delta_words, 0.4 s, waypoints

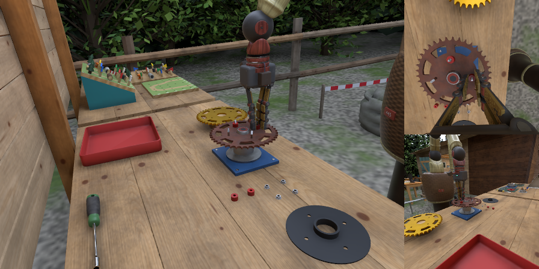R 146 323 771, 0 100 0, 93 0 37, 16. Base. Camera 435, -3 41 91, 100 8 0

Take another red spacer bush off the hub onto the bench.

R left 1 up 33 near 2 tipaway 0 close 4 B500500500
